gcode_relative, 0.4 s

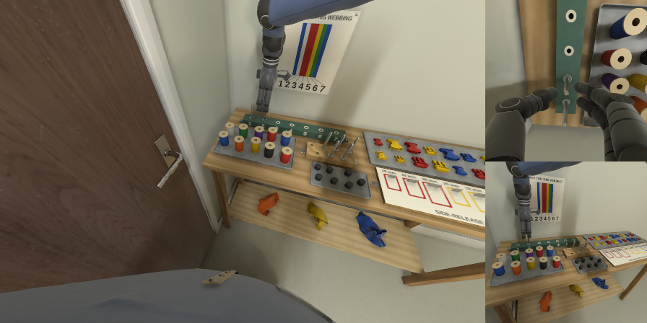R 846 120 114, 3 3 -100, -100 3 -2, 30, tips 0 -26 176, 15 23 177, -15 30 178. Base. Camera 133 20 540, 62 18 -76, 28 -96 0

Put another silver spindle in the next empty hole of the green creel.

G91 G1 X-16.2 Y-41.4 Z28.0 A-0.4 B0.5 C-1.8 S30.1
M100 (middle) 0.0 -4.3 0.0
M100 (base) 0.0 -0.2 -0.1
